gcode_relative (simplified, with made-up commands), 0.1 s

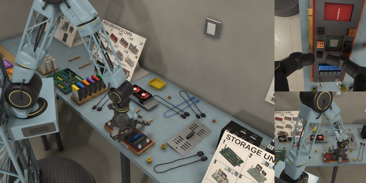R 476 -180 42, 7 3 -100, 89 46 7, 21, tips 0 -23 158, 30 125 157, 0 21 160, -30 123 158. Base. Camera 275 -1038 983, 23 76 -61, 96 -28 0

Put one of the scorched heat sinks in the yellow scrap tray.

G91 G1 X0.2 Y0.0 Z-1.3 A0.0 B0.0 C0.0 S21.7
